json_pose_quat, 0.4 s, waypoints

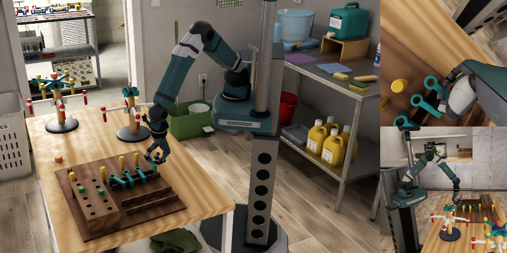R 364 412 73, 50 34 -80, -66 -45 -60, 4, tips 18 32 107, 18 59 109, 7 43 65. Base. Camera -40 1785 978, 15 -88 -46, -98 -17 0
{"arm": {"position": [0.364, 0.412, 0.073], "rotation": [0.280, -0.838, 0.445, -0.149], "gripper": 0.004, "thumb": [0.018, 0.032, 0.107], "index": [0.018, 0.059, 0.109], "middle": [0.007, 0.043, 0.065]}, "base": [0.000, 0.000, 0.000]}

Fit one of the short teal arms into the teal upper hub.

{"arm": {"position": [0.390, 0.376, 0.109], "rotation": [0.232, -0.691, 0.650, -0.218], "gripper": 0.000, "thumb": [0.018, 0.035, 0.105], "index": [0.019, 0.055, 0.107], "middle": [0.007, 0.044, 0.065]}}
